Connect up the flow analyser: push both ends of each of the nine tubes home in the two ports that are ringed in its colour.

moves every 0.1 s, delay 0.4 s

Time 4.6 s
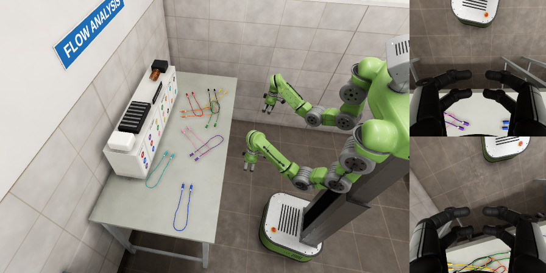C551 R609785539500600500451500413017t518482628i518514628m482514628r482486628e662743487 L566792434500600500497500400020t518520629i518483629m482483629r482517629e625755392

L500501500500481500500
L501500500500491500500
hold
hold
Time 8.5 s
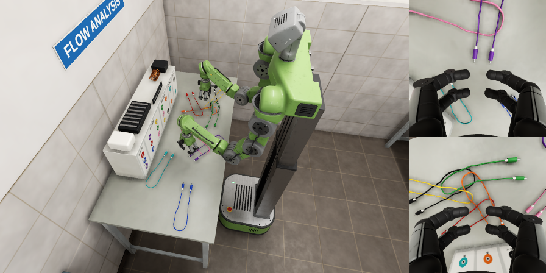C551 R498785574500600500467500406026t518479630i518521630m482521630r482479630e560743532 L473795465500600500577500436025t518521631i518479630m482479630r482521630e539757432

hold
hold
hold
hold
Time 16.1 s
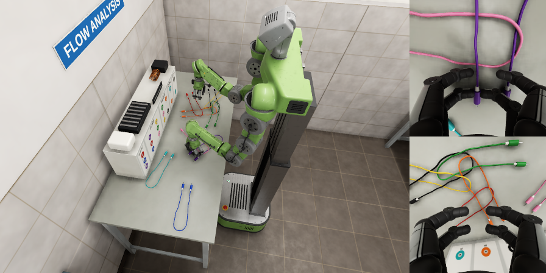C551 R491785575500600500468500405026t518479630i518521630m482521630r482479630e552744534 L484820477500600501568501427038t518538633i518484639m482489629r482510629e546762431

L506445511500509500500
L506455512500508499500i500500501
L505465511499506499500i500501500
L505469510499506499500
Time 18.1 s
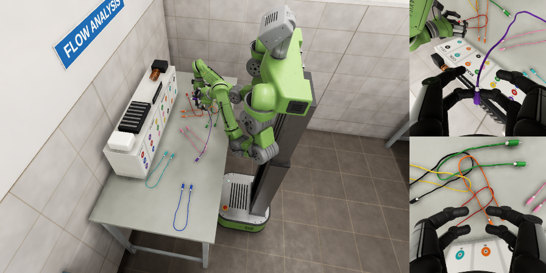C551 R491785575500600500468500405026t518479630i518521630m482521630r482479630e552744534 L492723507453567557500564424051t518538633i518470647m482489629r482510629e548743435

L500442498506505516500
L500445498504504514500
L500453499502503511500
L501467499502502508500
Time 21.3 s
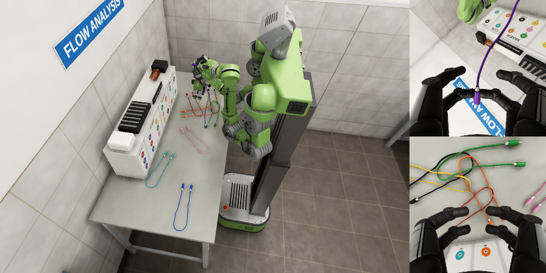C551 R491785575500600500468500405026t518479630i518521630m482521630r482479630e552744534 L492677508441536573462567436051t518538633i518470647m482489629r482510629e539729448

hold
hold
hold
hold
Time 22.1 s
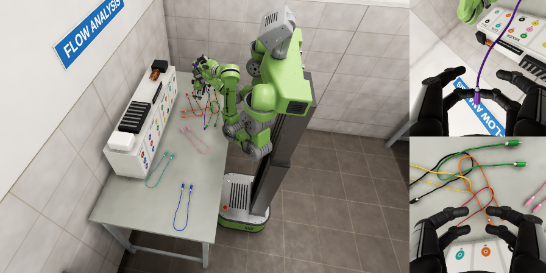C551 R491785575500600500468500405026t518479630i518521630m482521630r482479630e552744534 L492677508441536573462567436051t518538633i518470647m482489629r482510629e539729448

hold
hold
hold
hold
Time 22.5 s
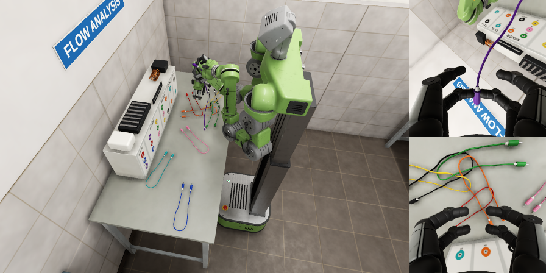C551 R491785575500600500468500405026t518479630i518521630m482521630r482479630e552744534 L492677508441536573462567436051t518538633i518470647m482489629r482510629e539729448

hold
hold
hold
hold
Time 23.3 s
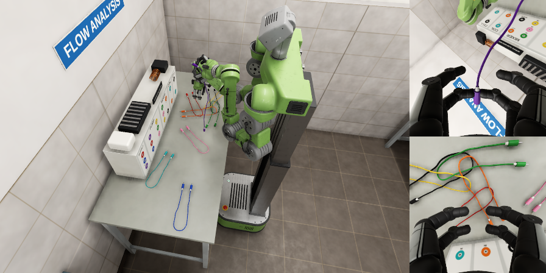C551 R491785575500600500468500405026t518479630i518521630m482521630r482479630e552744534 L492677508441536573462567436051t518538633i518470647m482489629r482510629e539729448

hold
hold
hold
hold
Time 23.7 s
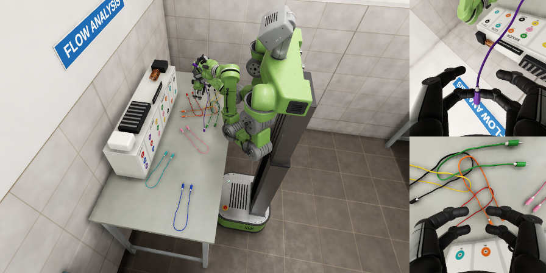C551 R491785575500600500468500405026t518479630i518521630m482521630r482479630e552744534 L492677508441536573462567436051t518538633i518470647m482489629r482510629e539729448

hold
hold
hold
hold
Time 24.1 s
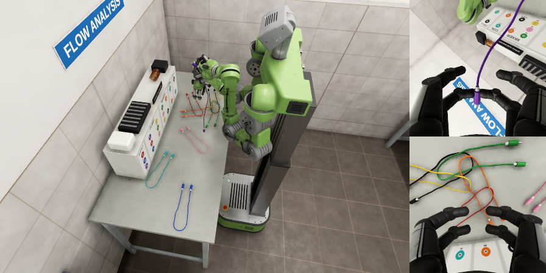C551 R491785575500600500468500405026t518479630i518521630m482521630r482479630e552744534 L492677508441536573462567436051t518538633i518470647m482489629r482510629e539729448

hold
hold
L498499492500499502500
L492500484499497505500
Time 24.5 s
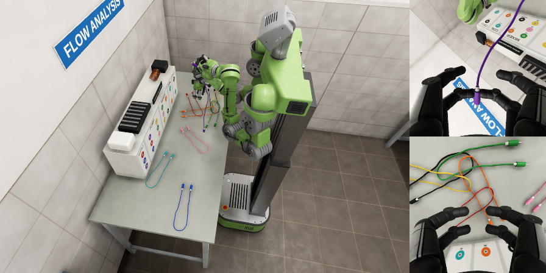C551 R491785575500600500468500405026t518479630i518521630m482521630r482479630e552744534 L492677508441536573462567436051t518538633i518470647m482489629r482510629e539729448

L478500475495495507500
L465501468491492508500e492498487
L458501460489490509500e490497486
L457502453488488510500e491500485
L459502448487488510500e492502483
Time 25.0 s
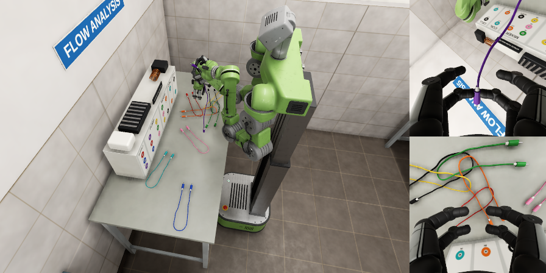C551 R491785575500600500468500405026t518479630i518521630m482521630r482479630e552744534 L489677505438534571461565435051t518538633i518470647m482489629r482510629e538730446

L463501445486488510500e494501482
L465501443485488508500e493499483
L465501443484488506500
L465501443484489504500
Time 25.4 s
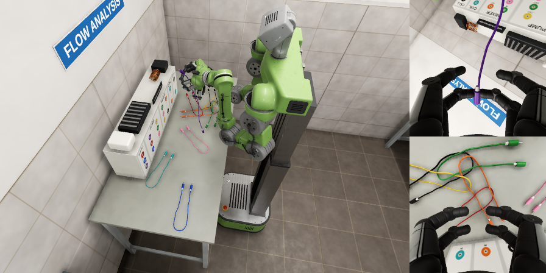C551 R491784575500600500468500405026t518479630i518521630m482521630r482479630e552743534 L471677487424535555464548420051t518538633i518470647m482489629r482510629e534730439

L468500443484489502500
L474500440484489502500e486496486
L482500437484489503500e490500484
L489500434484489503500e496501482
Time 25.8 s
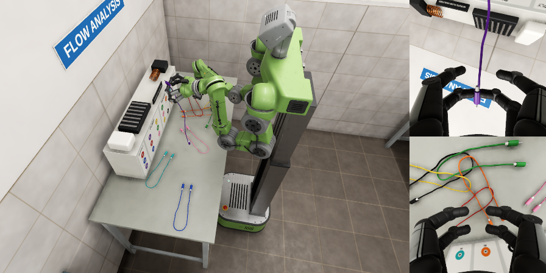C551 R491784575500600500468500405026t518479630i518521630m482521630r482479630e553743534 L456678464414537535473526407051t518538633i518470647m482489629r482510629e531728432

L493499433484489502500e500499482
L495500433484490500500e497498481
L494500434485490497500e490496481
L485502438487491493500
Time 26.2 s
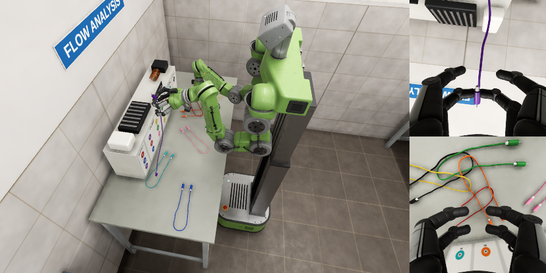C551 R491785575500600500468500405026t518479630i518521630m482521630r482479630e553743534 L445679438409539514486503401051t518538633i518470647m482489629r482510629e527727425

L474503442489492489500
L467505446492494486500
L466507448494495484500
L470514450496496484500
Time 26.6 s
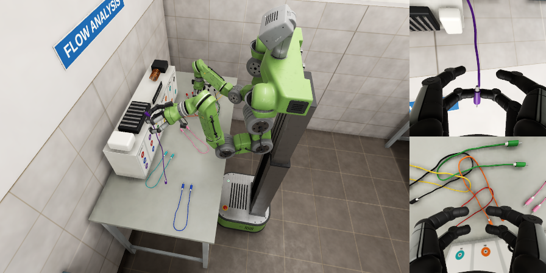C551 R491784575500600500468500405026t518479630i518521630m482521630r482479630e553743534 L443679410409541493499482402051t518538633i518470647m482489629r482510629e523724417

L477524454497497486500
L494539467498498489500
L511551483499499492500
L523558497499499494500
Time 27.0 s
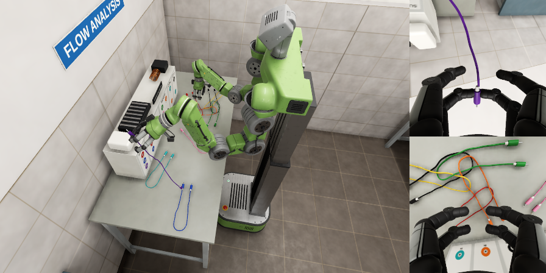C551 R491785575500600500468500405026t518479630i518521630m482521630r482479630e553743534 L429682388421558482501471404051t518538633i518470647m482489629r482510629e513712408

L528558504500499495500
L526557509501500494500
L521558512503501492500
Re499501501 L512560516505501490500e521518511
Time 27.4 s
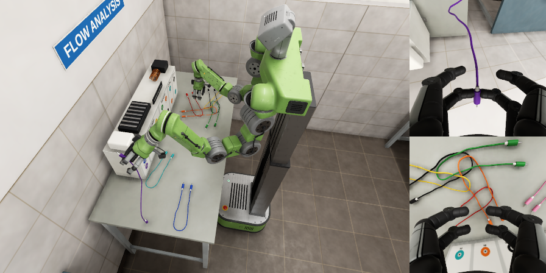C551 R491784575500600500468500405026t518479630i518521630m482521630r482479630e553743534 L428700375431569479499470405051t518538633i518470647m482489629r482510629e517720407

L504559520506501487500
L504556527507502485500
L508552532508502483500
L514549535508501482500
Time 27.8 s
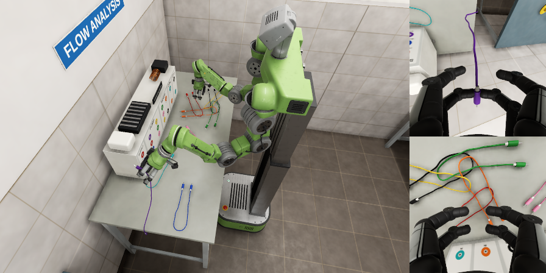C551 R491784575500600500468500405026t518479630i518521630m482521630r482479630e553743534 L438725380437576481496472404051t518538633i518470647m482489629r482510629e529732412

L519546536508501481500
L521544537507501478500
L519543537506501475500
Re499501500 L512543538504501479500e488493508
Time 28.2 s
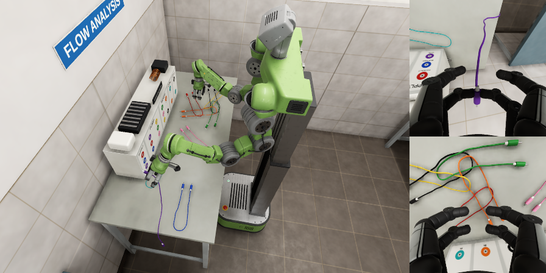C551 R491784575500600500468500405026t518479630i518521630m482521630r482479630e553743534 L441749391456589490489484402051t518538633i518470647m482489629r482510629e531735415

L504545539503500485500
L496547540
L489546541501501498500
L485547540
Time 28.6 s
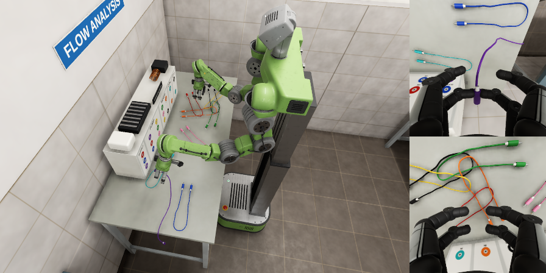C551 R491784575500600500468500405026t518479630i518521630m482521630r482479630e553744534 L449768407486599499485497401051t518538633i518470647m482489629r482510629e529733419

L481546537
L476544530
L472539523
L476529513
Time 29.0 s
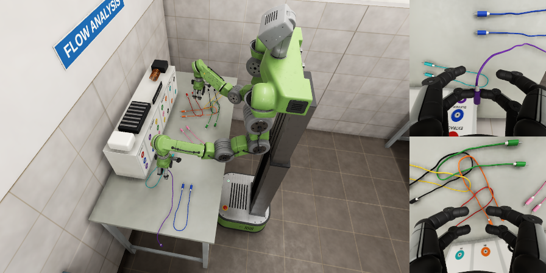C551 R491784575500600500468500405026t518479630i518521630m482521630r482479630e553744534 L446787424496600501484500401051t518538633i518470647m482489629r482510629e524739423

L483517506501500503500
L491507501
hold
hold
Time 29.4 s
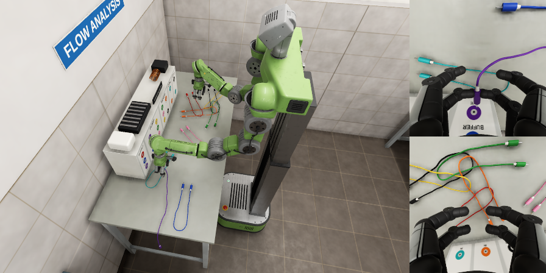C551 R491784575500600500468500405026t518479630i518521630m482521630r482479630e553744534 L437806436497600501484500401051t518538633i518470647m482489629r482510629e514741427

hold
hold
hold
hold
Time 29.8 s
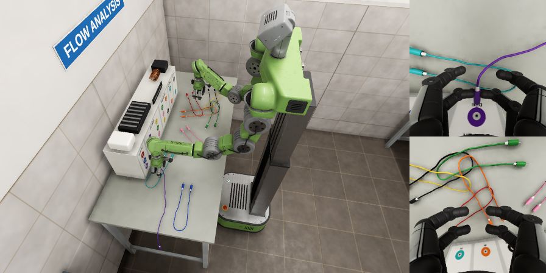C551 R491784575500600500468500405026t518479630i518521630m482521630r482479630e553744534 L433809437495600501484500401051t518538633i518470647m482489629r482510629e513741427

hold
hold
L496498501500500499500
L490497502
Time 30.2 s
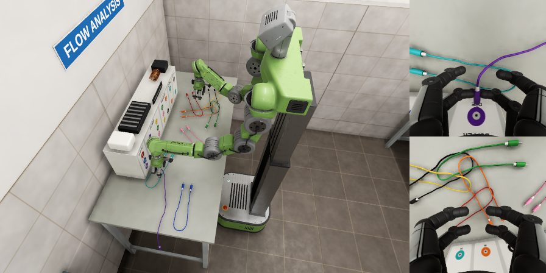C551 R491785575500600500468500405026t518479630i518521630m482521630r482479630e553744534 L433809437495600501484500401051t518538633i518470647m482489629r482510629e513741427

L487497502
L489499501
L492499501
L495499501
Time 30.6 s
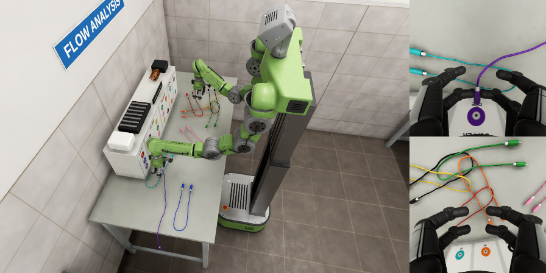C551 R491784575500600500468500405026t518479630i518521630m482521630r482479630e553744534 L432808437495600501484501401051t518538633i518470647m482489629r482510629e510740428

L496498501500500502500
L496498500500500503500
L495498500501500505500
L492496501501500507500
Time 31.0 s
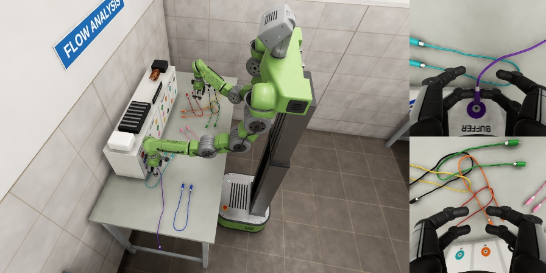C551 R491785575500600500468500405026t518479630i518521630m482521630r482479630e553744534 L427808438496600501484500401051t518538633i518470647m482489629r482510629e506738428

L488495502501500506500
L485495502501500504500
L485495502
L484493502
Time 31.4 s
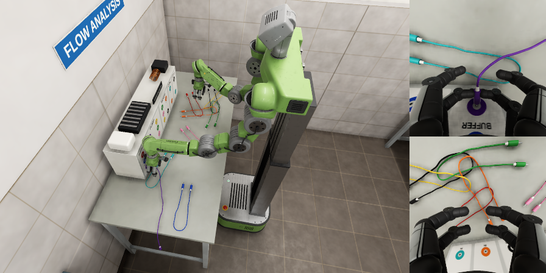C551 R491784575500600500468500405026t518479630i518521630m482521630r482479630e553744534 L426808438491600502484500401051t518538633i518470647m482489629r482510629e508739428

hold
hold
hold
L494495500
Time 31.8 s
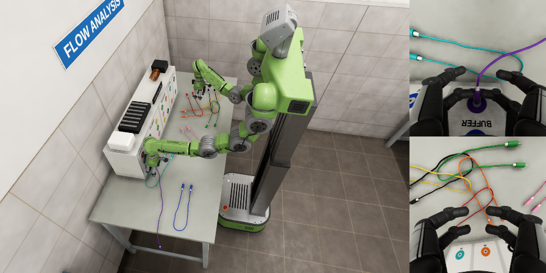C551 R492784575500600500468500405026t518479630i518521630m482521630r482479630e552744534 L424809438488599503484501401051t518538633i518470647m482489629r482511629e506738428

hold
hold
L496496500
L499496500
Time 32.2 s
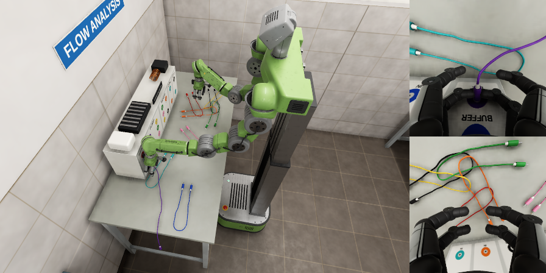C551 R491784575500600500468500405026t518479630i518521630m482521630r482479630e552744534 L421808439488599503484501401051t518538633i518470647m482489629r482511629e505738428

L502496499
L505497499
L505497499
L505497499
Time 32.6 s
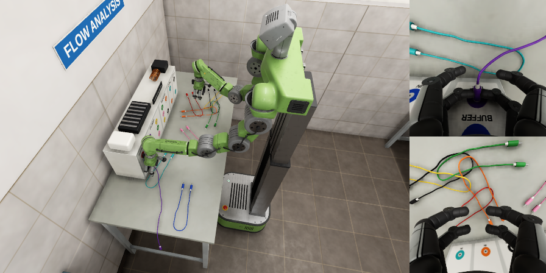C551 R491784575500600500468500405026t518479630i518521630m482521630r482479630e552744534 L421808439487599503484501401051t518538633i518470647m482489629r482511629e506738428

hold
hold
hold
R498502493500502500500 L504498499m500530476r500471477
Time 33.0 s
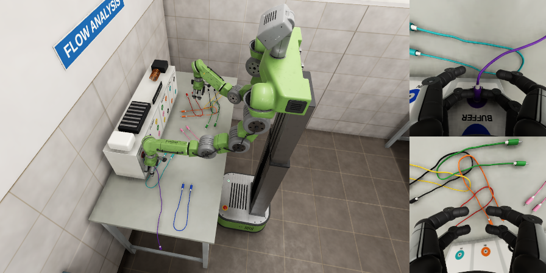C551 R490785575500600500468500405026t518479630i518521630m482521630r482479630e553744534 L422808439487599503484501401051t518538633i518470647m482489629r482511629e507739428

R492505483500506500500 L503498499m500513494r500488494
R483510469500511500500 Lt500501501i500499500m500501500r500499500
R476515457500515501500 L503498499t500502502i500498500m500500499r500500499
R470519448500518501500 L505494499i500497501m500499499r500500499
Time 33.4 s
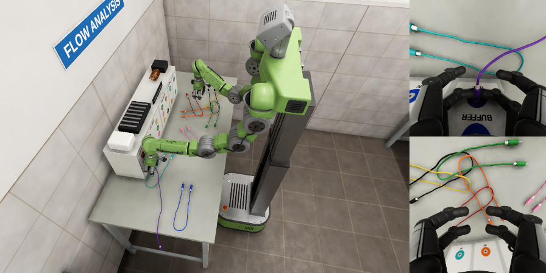C551 R491785575500600500468500405026t518479630i518521630m482521630r482479630e553744534 L422808439487599503483500401051t518538633i518470647m482489629r482511629e507739428

R467520444500519500500 L508488498t500503504i500497501m500499499r500501499
R466521443500520500500 L517478496t500504506i500492501m500494500r500506500
R467521444500520501500 L526472493500499499500t500507510i500483500m500483500r500517500
R468519447500519501500 L536473484499496494500t500503508i500483499m500479505r500521504
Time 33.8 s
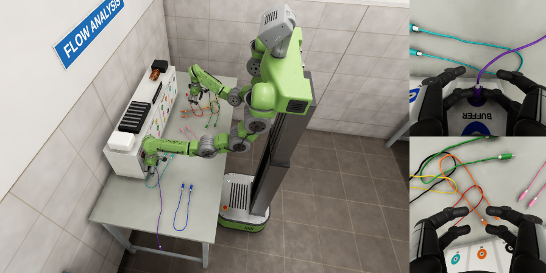C551 R483790561500600500452500412026t518479630i518521630m482521630r482479630e550748530 L422807439487599503484500401054t518539635i518469647m482487631r482513631e508739428

R471517452499517501500 L541477473498493488500t500498503m500479510r500521510
R479513463499511502500 L538481463499490489500t500495498i500495499m500487509
R487508476 L533483457500489493500t500495495i500499499r500507506
R494503489 L529485457500490496500t500497496i500502500
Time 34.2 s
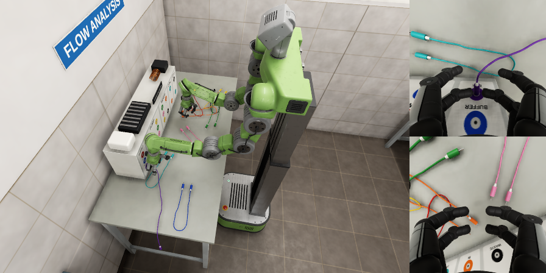C551 R468799538501600501430501429027t518479630i518521630m482521630r482479630e542751524 L430798436487599502485501401072t518546644i518458648m482477630r482522630e516741426

L526486462499491498500t500498497i500503500
L519490472499494499500t500500499i500504500
L512494483499496499500i500504500
L505497492i500505498
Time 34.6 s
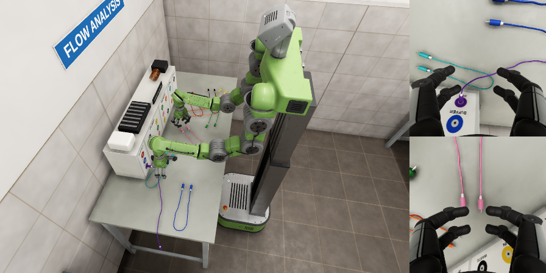C551 R460804524500600500421500439027t518479630i518521630m482521630r482479630e537750521 L445790421499600501498501400074t518540642i518450647m482461640r482539640e523740421

L502499497i500505496
Li500505495
Li500503495
R502499500 Li500501497
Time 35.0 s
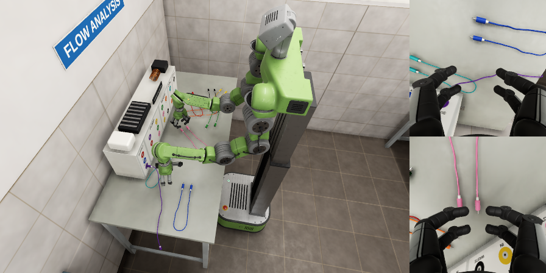C551 R460804524500600500421500439027t518479630i518521630m482521630r482479630e537751521 L451787411499600500507500400069t518539641i518454647m482461640r482539641e527739419

Li500500499
R502499501 L502499501
R502499501 L502499502
hold
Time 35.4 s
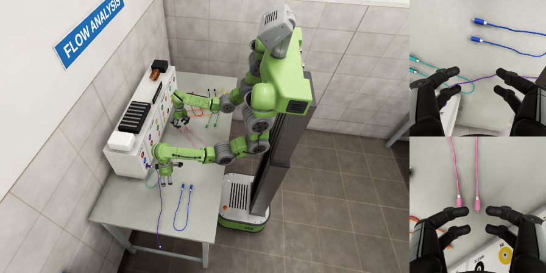C551 R460804524500600500421500439027t518479630i518521630m482521630r482479630e537751521 L451787410500600500507500400063t518540641i518461641m482461640r482539641e527739419

hold
L501499500
hold
R502503498
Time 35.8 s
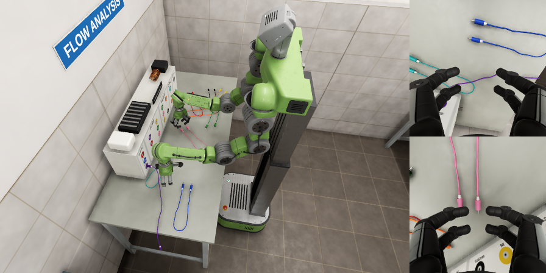C551 R460804524500600500421500439027t518479630i518521630m482521630r482479630e537751521 L452787411500600500507500400063t518540641i518460641m482461640r482539641e527739419

R505510494
R507521489
R508532486500499499500
R507535487
R505529492
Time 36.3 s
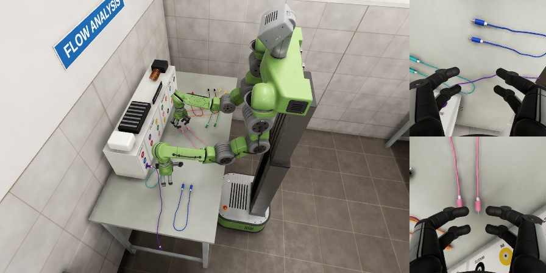C551 R461806523500600500421500439027t518479630i518521630m482521630r482479630e538751521 L452787411500600500507500400063t518540641i518460641m482461640r482539641e527739419

R503518497
hold
R500502500
R498502498
